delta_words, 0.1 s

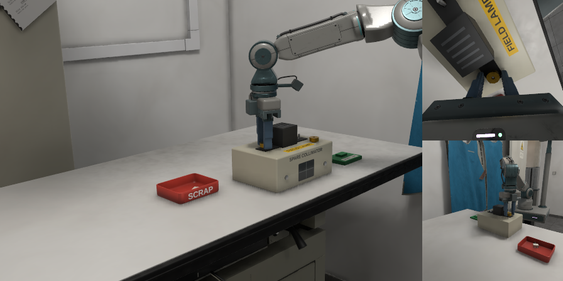R 126 319 1251, 0 100 1, 25 1 -97, 35. Camera 431, -1 24 97, 100 4 0

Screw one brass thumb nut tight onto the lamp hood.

R right 0 ccw 31
